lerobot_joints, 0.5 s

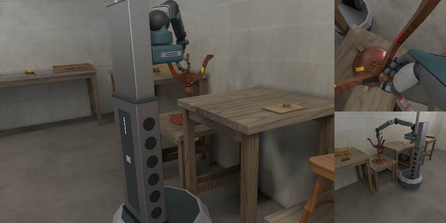R joints -44 68 51 61 -108, 552 428 951, 53 -28 -80, -71 37 -60, 23, tips 16 29 124, 23 66 125, 7 69 125. Torso joints 754. Base. Camera -638 -1131 1154, 52 81 -26, 83 -55 -6
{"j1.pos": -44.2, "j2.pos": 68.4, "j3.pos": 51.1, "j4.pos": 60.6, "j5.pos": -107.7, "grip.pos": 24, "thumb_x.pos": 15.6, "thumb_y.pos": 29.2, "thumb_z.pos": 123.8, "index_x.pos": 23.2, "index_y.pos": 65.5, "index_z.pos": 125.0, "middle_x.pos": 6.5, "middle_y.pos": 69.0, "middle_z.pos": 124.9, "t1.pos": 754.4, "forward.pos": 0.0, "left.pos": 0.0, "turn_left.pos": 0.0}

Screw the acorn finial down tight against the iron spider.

{"j1.pos": -41.9, "j2.pos": 77.6, "j3.pos": 32.9, "j4.pos": 67.5, "j5.pos": -42.7, "grip.pos": 9, "thumb_x.pos": 15.5, "thumb_y.pos": 32.3, "thumb_z.pos": 123.0, "index_x.pos": 23.2, "index_y.pos": 63.3, "index_z.pos": 124.4, "middle_x.pos": 6.3, "middle_y.pos": 66.6, "middle_z.pos": 124.6, "t1.pos": 754.4, "forward.pos": 0.0, "left.pos": 0.0, "turn_left.pos": 0.0}
